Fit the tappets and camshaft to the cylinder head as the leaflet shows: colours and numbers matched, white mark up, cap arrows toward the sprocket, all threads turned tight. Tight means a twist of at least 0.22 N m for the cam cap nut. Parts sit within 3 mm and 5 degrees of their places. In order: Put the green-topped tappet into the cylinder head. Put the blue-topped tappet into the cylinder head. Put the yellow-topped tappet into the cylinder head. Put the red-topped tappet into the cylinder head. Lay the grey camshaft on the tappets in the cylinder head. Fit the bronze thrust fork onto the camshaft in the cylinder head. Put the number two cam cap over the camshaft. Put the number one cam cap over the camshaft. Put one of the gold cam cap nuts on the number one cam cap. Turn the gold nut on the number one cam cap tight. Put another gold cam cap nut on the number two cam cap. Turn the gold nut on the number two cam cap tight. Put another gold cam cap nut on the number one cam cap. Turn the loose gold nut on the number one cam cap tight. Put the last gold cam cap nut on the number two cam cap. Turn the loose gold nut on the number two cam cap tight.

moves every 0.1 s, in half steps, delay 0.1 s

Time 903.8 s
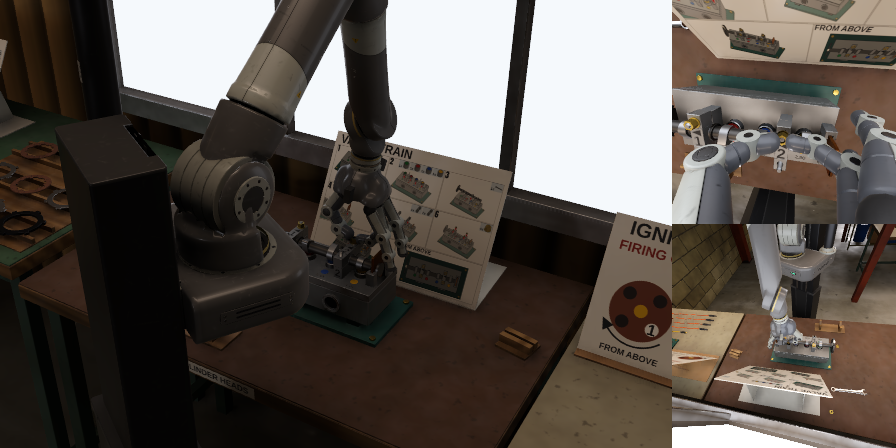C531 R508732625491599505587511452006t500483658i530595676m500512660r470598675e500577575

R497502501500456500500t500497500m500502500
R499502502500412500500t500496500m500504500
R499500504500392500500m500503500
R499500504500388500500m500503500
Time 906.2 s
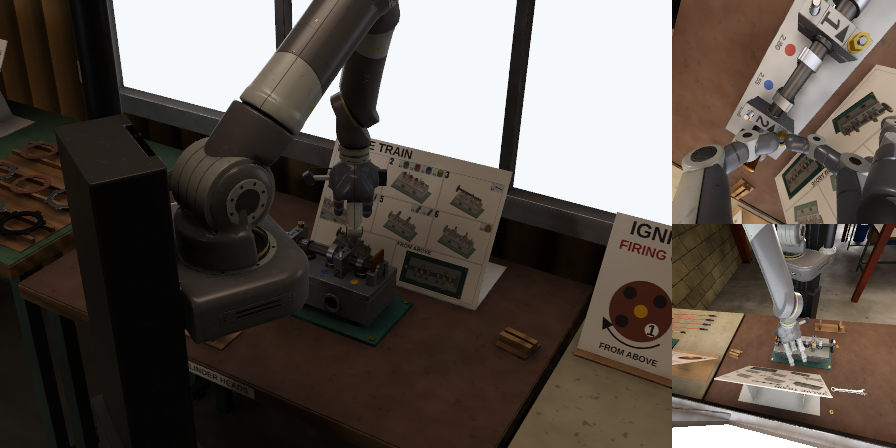C531 R507732626499599490510510599006t500482657i530619662m500512659r470616665e511584574

R503502499500588500500i500493505m500496498r500499500
R503502499500602500500t500505498i500493505m500495498r500501499
R504502498500606500500i500492505r500501499
R502502497500606500500t500505498i500492505m500493497r500501499
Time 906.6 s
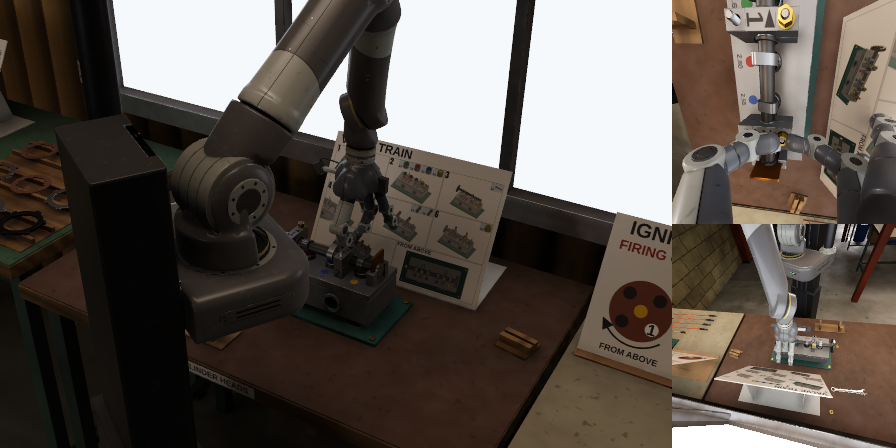C531 R507732626492599493577511563006t500483657i530610668m500512659r470610669e509582574

R502502497500606500500i500492505r500501500
R501502496500606500500t500506497i500492505m500492496r500501500
R501502496500606500500i500492505r500500499
R498502496500606500500i500493504r500498501
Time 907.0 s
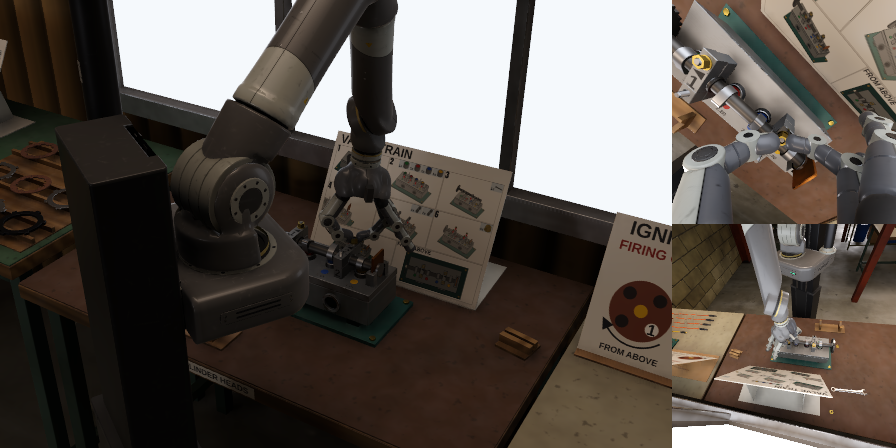C531 R508732625489599501599511488006t500483657i530600674m500512660r470608670e504579575

R498502496500598500500
R498502496500562500500
hold
hold
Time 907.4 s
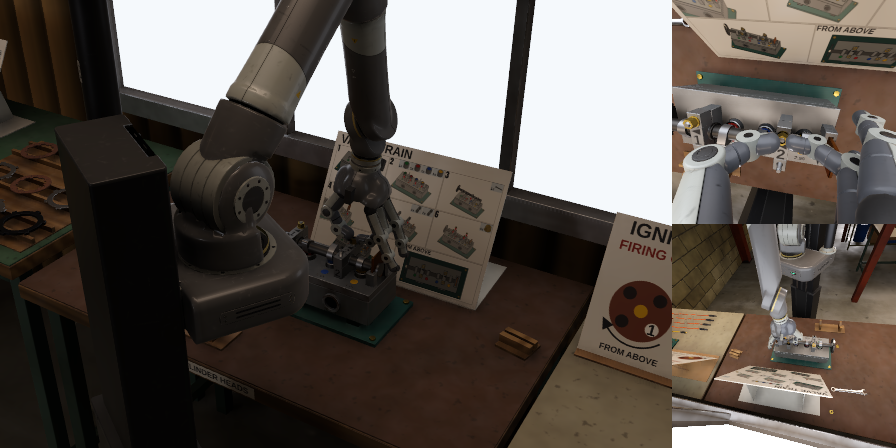C531 R508732625491599505587511452006t500483658i530597676m500512660r470603673e500577575

hold
R500500500500500500500
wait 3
R498500499500500500500t500503499i500499500m500495498r500503498
R498502499498494499500t500501500i500499500m500499500r500501500
